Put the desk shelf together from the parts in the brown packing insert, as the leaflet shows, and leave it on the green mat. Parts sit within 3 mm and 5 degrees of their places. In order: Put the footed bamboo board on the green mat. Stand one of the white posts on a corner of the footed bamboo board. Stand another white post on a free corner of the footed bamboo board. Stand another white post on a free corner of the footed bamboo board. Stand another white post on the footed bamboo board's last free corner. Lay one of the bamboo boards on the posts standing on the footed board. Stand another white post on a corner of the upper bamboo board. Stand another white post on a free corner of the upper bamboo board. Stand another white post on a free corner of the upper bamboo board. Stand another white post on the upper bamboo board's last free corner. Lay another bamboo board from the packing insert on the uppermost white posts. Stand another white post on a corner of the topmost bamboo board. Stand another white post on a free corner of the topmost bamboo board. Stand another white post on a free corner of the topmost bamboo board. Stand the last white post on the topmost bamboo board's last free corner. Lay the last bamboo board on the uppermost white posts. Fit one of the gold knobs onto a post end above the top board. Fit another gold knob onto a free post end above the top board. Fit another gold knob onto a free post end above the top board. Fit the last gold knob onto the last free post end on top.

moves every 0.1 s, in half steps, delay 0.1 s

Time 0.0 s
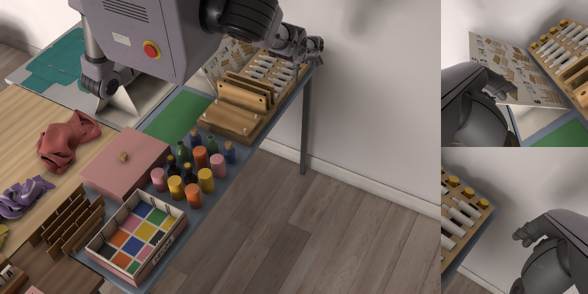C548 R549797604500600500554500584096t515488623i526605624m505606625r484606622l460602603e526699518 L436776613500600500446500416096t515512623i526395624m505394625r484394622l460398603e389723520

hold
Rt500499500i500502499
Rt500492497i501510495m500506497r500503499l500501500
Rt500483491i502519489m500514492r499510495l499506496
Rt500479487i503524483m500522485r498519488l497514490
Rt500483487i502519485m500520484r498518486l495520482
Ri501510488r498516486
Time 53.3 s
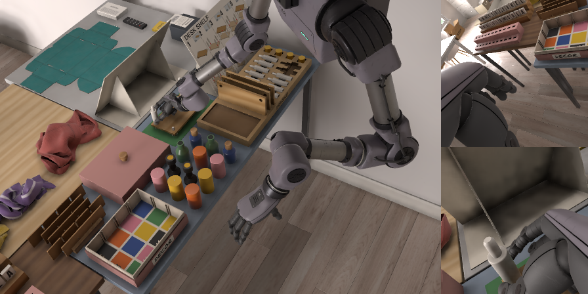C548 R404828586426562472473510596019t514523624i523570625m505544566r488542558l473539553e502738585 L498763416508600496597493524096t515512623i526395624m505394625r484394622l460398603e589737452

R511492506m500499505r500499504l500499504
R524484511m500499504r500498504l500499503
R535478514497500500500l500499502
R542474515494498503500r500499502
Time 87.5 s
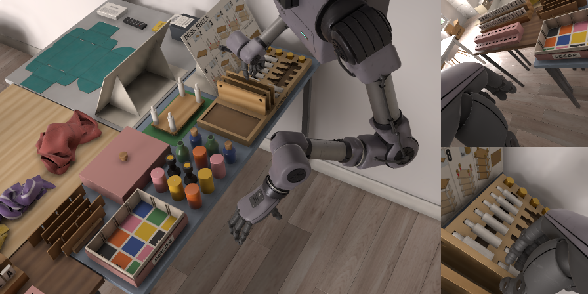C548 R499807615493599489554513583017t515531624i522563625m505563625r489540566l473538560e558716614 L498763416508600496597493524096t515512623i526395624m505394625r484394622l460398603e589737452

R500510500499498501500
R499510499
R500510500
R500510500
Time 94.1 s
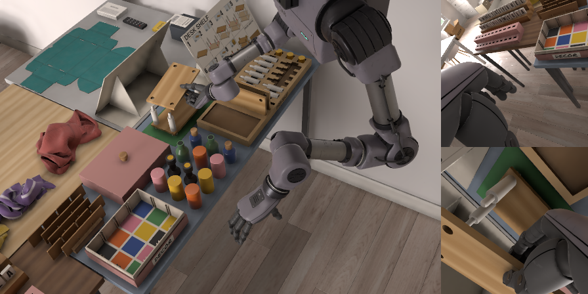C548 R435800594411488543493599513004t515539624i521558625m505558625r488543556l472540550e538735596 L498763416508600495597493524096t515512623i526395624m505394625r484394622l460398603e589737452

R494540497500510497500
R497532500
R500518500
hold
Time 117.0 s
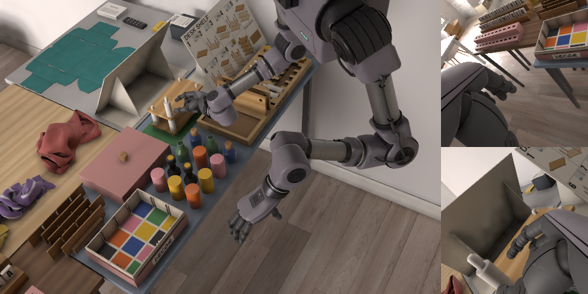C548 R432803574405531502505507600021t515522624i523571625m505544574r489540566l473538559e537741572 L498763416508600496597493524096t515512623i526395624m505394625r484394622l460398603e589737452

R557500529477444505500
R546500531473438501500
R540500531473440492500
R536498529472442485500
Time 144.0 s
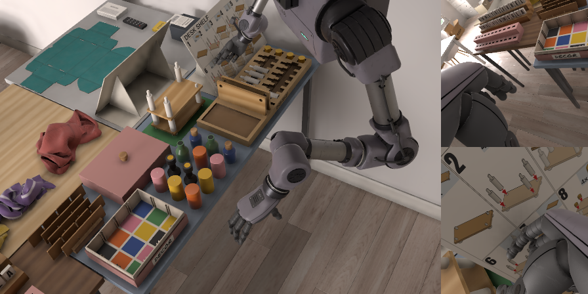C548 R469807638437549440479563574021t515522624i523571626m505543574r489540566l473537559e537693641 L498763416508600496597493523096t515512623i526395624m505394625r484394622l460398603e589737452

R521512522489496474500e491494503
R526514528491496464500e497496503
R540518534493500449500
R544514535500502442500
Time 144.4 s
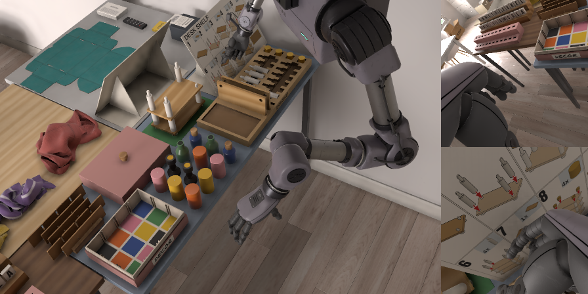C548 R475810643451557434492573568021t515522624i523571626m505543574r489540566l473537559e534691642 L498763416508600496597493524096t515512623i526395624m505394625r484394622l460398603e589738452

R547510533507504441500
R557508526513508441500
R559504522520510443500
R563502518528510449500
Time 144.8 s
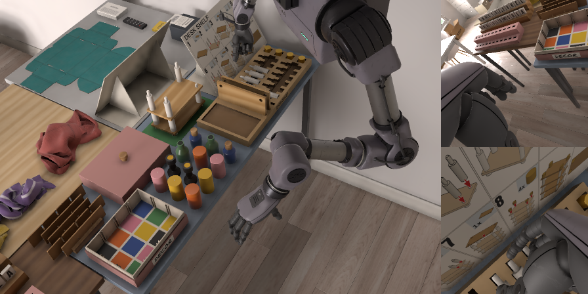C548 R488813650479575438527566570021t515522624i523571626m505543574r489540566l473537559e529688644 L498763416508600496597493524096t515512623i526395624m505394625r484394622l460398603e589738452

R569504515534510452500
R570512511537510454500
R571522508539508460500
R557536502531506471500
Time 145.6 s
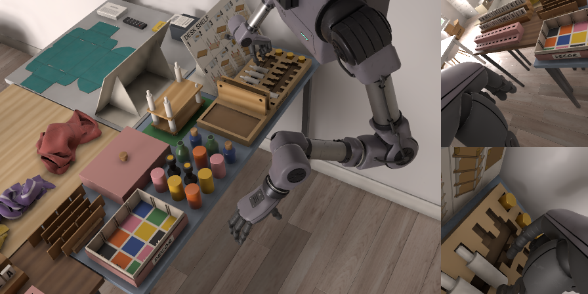C548 R512824655519594472558513581021t515522624i523571626m505543574r489540566l473537559e538710629 L498763416508600495597493524096t515512623i526395624m505394625r484394622l460398603e589738452

R500510500
hold
hold
Ri500499500
R500504500t500504500i500496500
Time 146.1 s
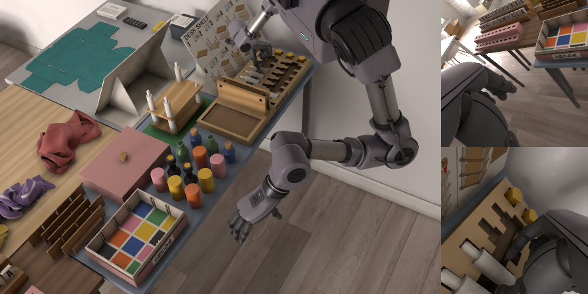C548 R512827655519594472558513581021t515522624i523571626m505543574r489540566l473537559e537714626 L498763416508600496597493524096t515512623i526395624m505394625r484394622l460398603e589738452

R499508501503500500500t500504499i500496499
R499510501t500511498i499489498m500500498r500500498l500501498
R499510501t500502500i500499500m500500501r500500499l500500501
R500510500t500504499i500496499m500500501l500500501
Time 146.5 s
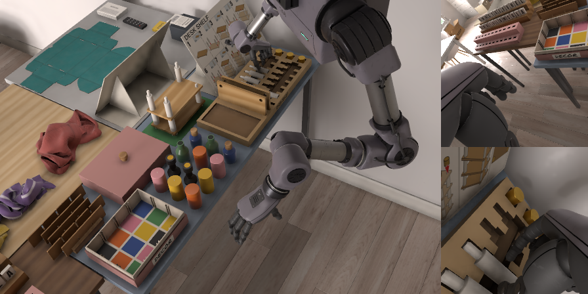C548 R512828655519594473558512581013t515527624i522565625m505543573r489540566l473538559e536716625 L498763416508600496597493524096t515512623i526395624m505394625r484394622l460398603e589738452

R499510499t499497501i500504501r500500501
R500510500
R500510500t500497501
R500510500
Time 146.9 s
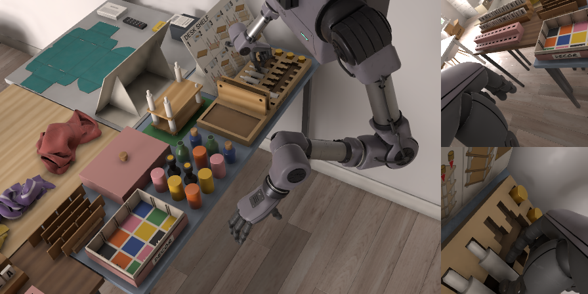C548 R512831655519594473558512581012t515528624i522566625m505543574r489540566l473538560e535718623 L498763416508600496597493524096t515512623i526395624m505394625r484394622l460398603e589738452

R500508500
R500508500
R500510500
R500508500
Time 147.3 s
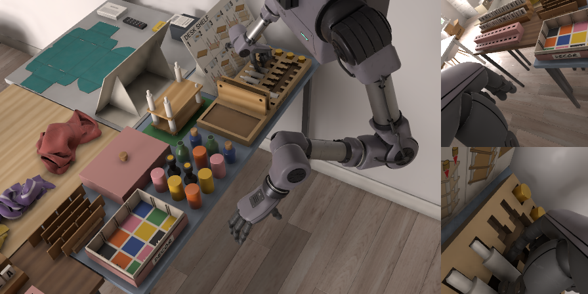C548 R512832655519594473558512581014t515527624i522567626m505543574r489540566l473538560e534720621 L498763416508600496597493524096t515512623i526395624m505394625r484394622l460398603e589738452

hold
R500500500
hold
hold
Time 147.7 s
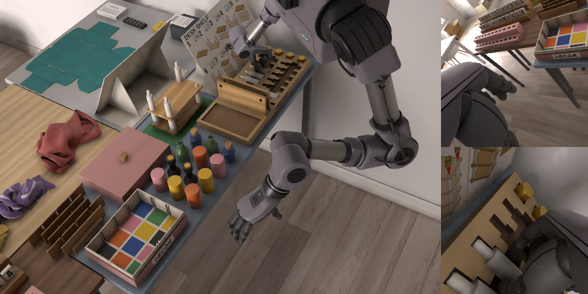C548 R512833655519594473558512581014t515527624i522567626m505543574r489540566l473538560e534721620 L498763416508600496597493524096t515512623i526395624m505394625r484394622l460398603e589738452

Rt500501500
Rt500504500i500496500
Rt500505500i500495500
Rt500505500i500495500
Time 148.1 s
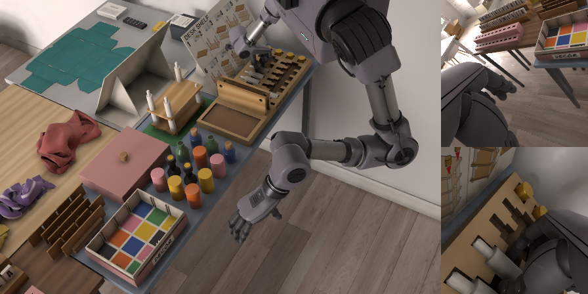C548 R512833655519594473558512581011t515528624i522565626m505543574r489540566l473538560e534721620 L498763416508600496597493524096t515512623i526395624m505394625r484394622l460398603e589738452

Rt501504499i500496499
Rt501512497i499488496m500500497r500500498l500500498
Rt502519493i498481492r500500497
Rt502521493i498480492m500500497r500500497l500500497
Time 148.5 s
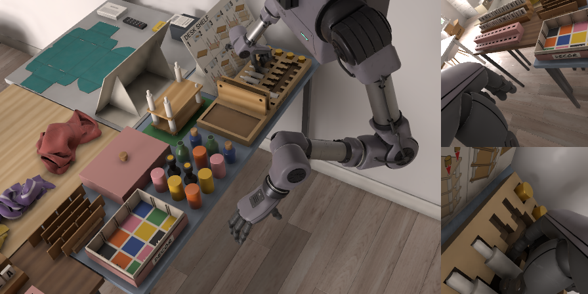C548 R512833655519594473558512581008t515530624i522563626m505543573r489540565l473538559e534721620 L498763416508600496597493524096t515512623i526395624m505394625r484394622l460398603e589738452

Rt503521493i498479492m500500497r500500497
R500490500m500500497r500500497l500500498
R499474501m500500497r500500497l500500498
R497460503499498501500i498478491m500500497r500500497l500500498
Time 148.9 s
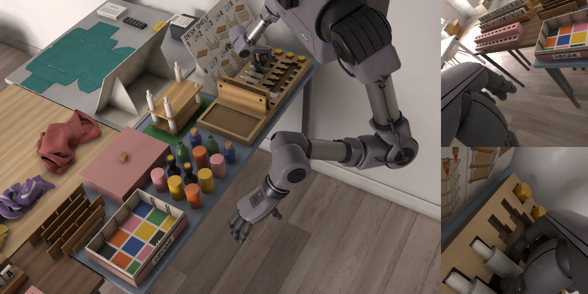C548 R512832655519594473558512581007t514531624i522563626m505543569r489540561l473538556e534720621 L498763416508600496597493524096t515512623i526395624m505394625r484394622l460398603e589738452

R493450504497498506500
R480448505488498514500m500500497r500501497l500501498
R459450503475496526500
R443460498465494539500
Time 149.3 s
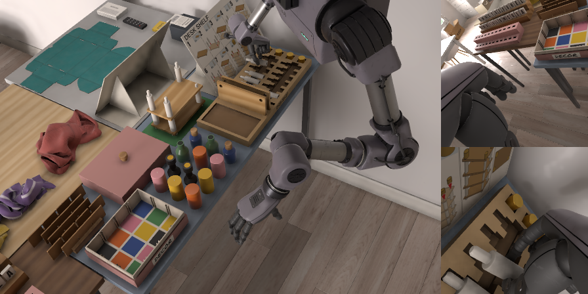C548 R510823656514594470556518581007t512531624i522563625m505543566r488541558l473538554e537708631 L498763416508600496597493524096t515512623i526395624m505394625r484394622l460398603e589738452

R438476495460492545500t506521493m500501498r500501499l500501498
R437486491463492554500
R439490491470494558500
R449492493480496555500
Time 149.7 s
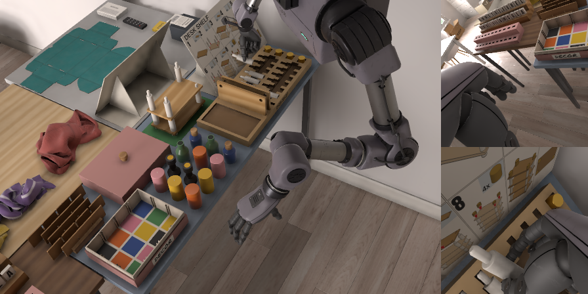C548 R495816653486583446539555574007t513531624i522563625m505544563r488542556l472539552e533692642 L498763416508600496597493524096t515512623i526395624m505394625r484394622l460398603e589738452

R458494490488498552500
R464494488493498548500
R471492486500502544500
R474490486507504540500t507521493r500501500l500501500
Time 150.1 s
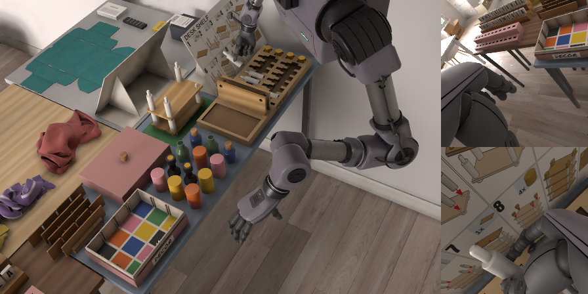C548 R485814651459566437512572568007t513531624i522563625m505544563r488542556l472539551e534691642 L498763416508600496597493524096t515512623i526395624m505394625r484394622l460398603e589738452

R479490481506504538500
R477488478506506536500
R478488480508508529500
R482488481512510524500
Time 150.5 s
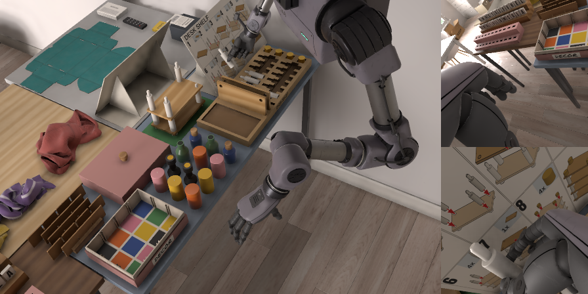C548 R478811647437553443492569572008t515531624i522563625m505544563r488543556l472540551e540695639 L498763416508600496597493524096t515512623i526395624m505394625r484394622l460398603e589738452

R484488483513508523500
R485490478511508523500
R473484468517516530500
R460474455529528536500
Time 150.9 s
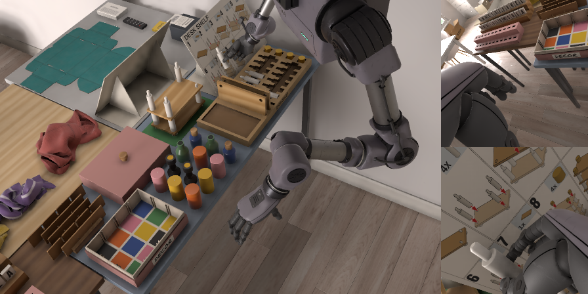C548 R473808643425546453486559580008t515531624i522563625m505544563r488543556l472540551e542696638 L498763416508600496597493524096t515512623i526395624m505394625r484394622l460398603e589738452

R452468443536538535500
R448464442536544529500
R445462442533548521500
R445460439531552515500
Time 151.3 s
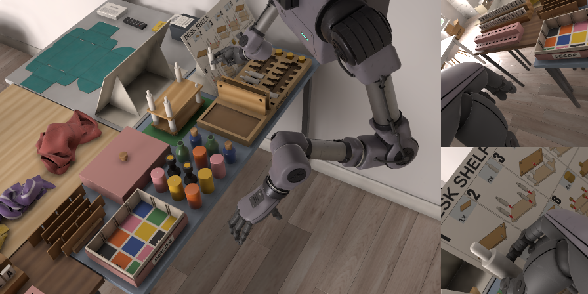C548 R462800633407534489501534594008t515531624i522563625m505545563r488543556l472540551e547707629 L498763416508600495597493524096t515512623i526395624m505394625r484394622l460398603e589738452

R448466436525558509500
R452474435520562503500
R454484433513562499500
R460494436507562496500
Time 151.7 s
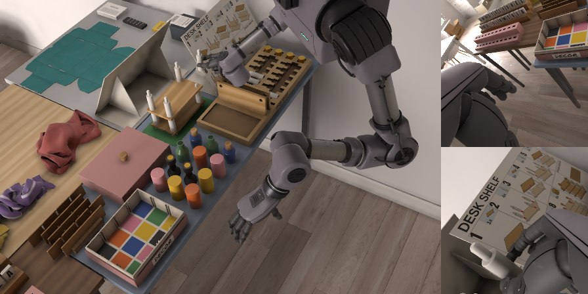C548 R451794621411528535541518589008t515531624i522563625m505545563r488543556l472540551e543726610 L498763416508600495597493524096t515512623i526395624m505394625r484394622l460398603e589738452

R470514451502548496500
R480538467500530497500
R493544487501514499500
R499536496
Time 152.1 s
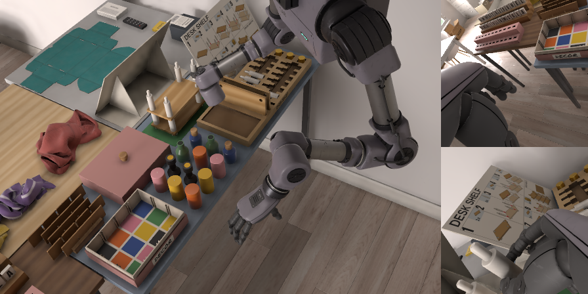C548 R446799612427530561567515573008t515531624i522563625m505544563r488543556l472540551e527739591 L498763416508600495597493524096t515512623i526395624m505394625r484394622l460398603e589738452

R500522500
hold
hold
hold
hold
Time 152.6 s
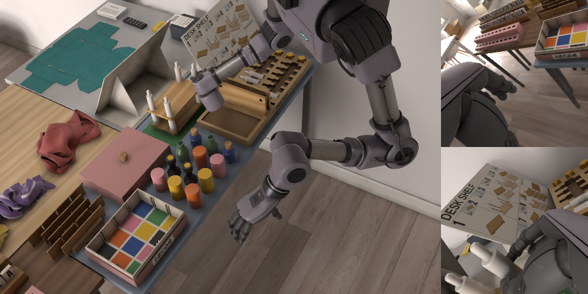C548 R446802612427530561567515573008t515531624i522563625m505544563r488543556l472540551e524740587 L498763416508600496597493524096t515512623i526395624m505394625r484394622l460398603e589738452

R500504500
R500508503
R499510501
R500510500
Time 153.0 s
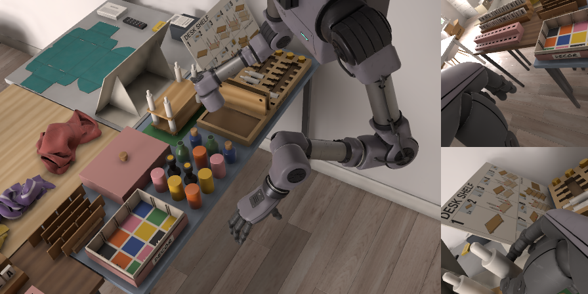C548 R446804612427530561567515573008t515531624i522563625m505544563r488543556l472540551e524740587 L498763416508600496597493524096t515512623i526395624m505394625r484394622l460398603e589738452

R500512500
R500512500
R500510500
R501512499
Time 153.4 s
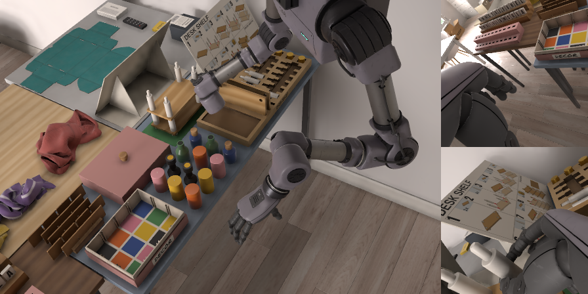C548 R446806612427530561567515573008t515531624i522563625m505544563r488543556l472540551e523740586 L498763416508600496597493524096t515512623i526395624m505394625r484394622l460398603e589738452

R500512500
R500510500
R500506500
hold
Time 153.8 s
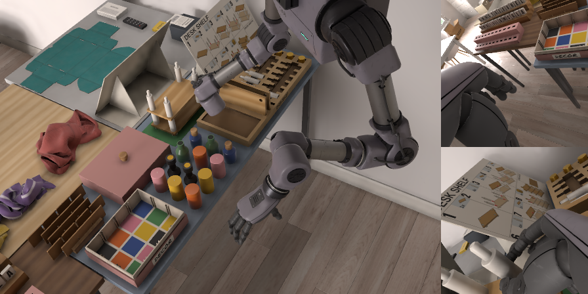C548 R446808612427530561567515573008t515531624i522563625m505544563r488543556l472540551e521741584 L498763416508600496597493524096t515512623i526395624m505394625r484394622l460398603e589738452

R500500500
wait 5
Rt502511497i499489497
Rt501500500i500499500
Rt500499500i500501500
hold
Rt500499500i500500499
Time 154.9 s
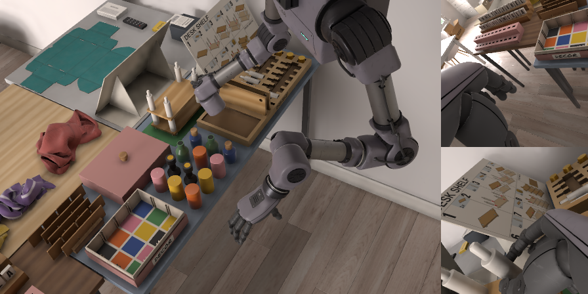C548 R446808612427530561567515573011t515529625i522564626m505544563r488543556l472540551e521741584 L498763416508600496597493524096t515512623i526395624m505394625r484394622l460398603e589738452

Ri500501500
Rt500495500i500505500m500500501
Rt500493500i501508500m500499505r500498504l500499504
Ri501505500m500498507r500497506
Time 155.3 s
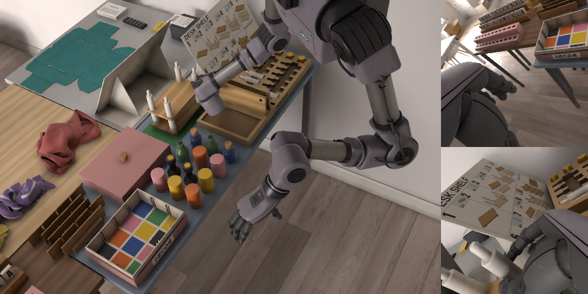C548 R446808612427530561567515573014t515527625i522566626m505544563r488543556l472540551e521741584 L498763416508600496597493524096t515512623i526395624m505394625r484394622l460398603e589738452

Rt500497500m500499507r500497507l500499505
Rm500500506r500499506l500499504
Rl500499504
R507496496l500499502
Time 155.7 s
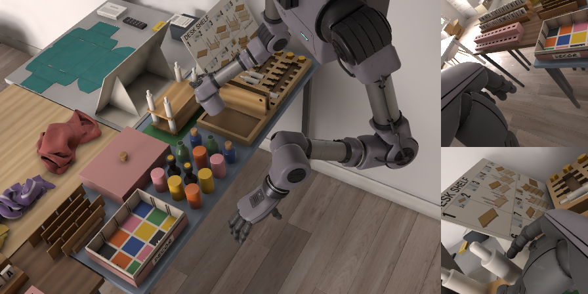C548 R446808612427530561567515573021t515521625i523571626m505543572r489540564l473539557e521741584 L498763416508600496597493524096t515512623i526395624m505394625r484394622l460398603e589738452

R517486486l500499501
R526480478501500501500m500500501
R531476471500498503500
R534478463497486508500
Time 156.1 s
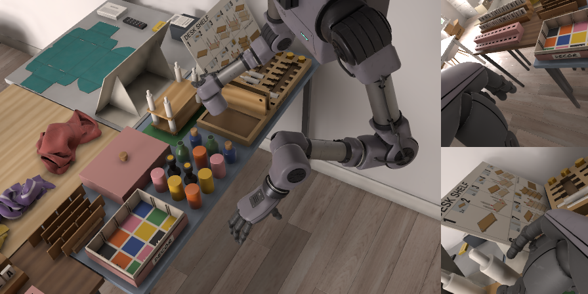C548 R449806610427530561567515573021t515521625i523571626m505543574r489540565l473538559e526741584 L498763416508600496597493524096t515512623i526395624m505394625r484394622l460398603e589738452

R532484456494468517500
R530490453489456524500r500500501
R520496460488452525500
R509500469488456522500
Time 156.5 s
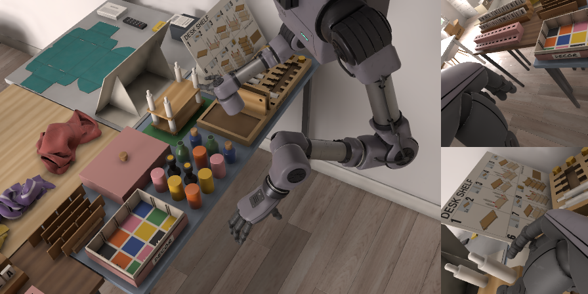C548 R455802601416525548553523582021t515521625i523571626m505543574r489540566l473537559e543738582 L498763416508600496597493524096t515512623i526395624m505394625r484394622l460398603e589738452

R505502479490466515500
R505502487493478510500
hold
hold
